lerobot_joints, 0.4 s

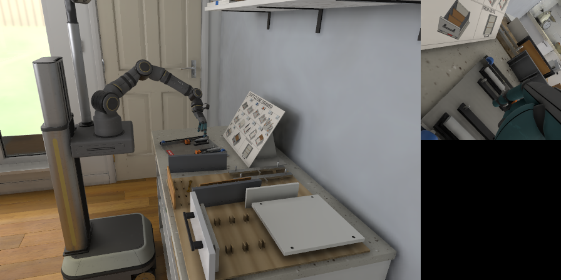R joints -40 55 -38 80 -9 61 100, 538 10 57, -8 -5 -100, 12 -99 4, 60, tips 12 -10 103, 13 89 104, 5 36 64. Torso joints 495. Base. Camera 182 -1472 627, 25 90 -37, 97 -26 2
{"j1.pos": -39.9, "j2.pos": 55.1, "j3.pos": -38.1, "j4.pos": 79.8, "j5.pos": -9.0, "j6.pos": 61.5, "j7.pos": 99.9, "grip.pos": 74, "thumb_x.pos": 12.3, "thumb_y.pos": -9.8, "thumb_z.pos": 103.4, "index_x.pos": 13.5, "index_y.pos": 88.6, "index_z.pos": 104.0, "middle_x.pos": 4.9, "middle_y.pos": 36.5, "middle_z.pos": 64.3, "t1.pos": 494.8, "forward.pos": 0.0, "left.pos": 0.0, "turn_left.pos": 0.0}

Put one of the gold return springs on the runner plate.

{"j1.pos": -40.5, "j2.pos": 51.7, "j3.pos": -39.2, "j4.pos": 81.3, "j5.pos": -10.0, "j6.pos": 62.6, "j7.pos": 98.3, "grip.pos": 57, "thumb_x.pos": 12.8, "thumb_y.pos": 1.6, "thumb_z.pos": 99.4, "index_x.pos": 12.8, "index_y.pos": 79.1, "index_z.pos": 102.5, "middle_x.pos": 5.0, "middle_y.pos": 36.2, "middle_z.pos": 62.1, "t1.pos": 494.9, "forward.pos": 0.0, "left.pos": 0.3, "turn_left.pos": 0.0}
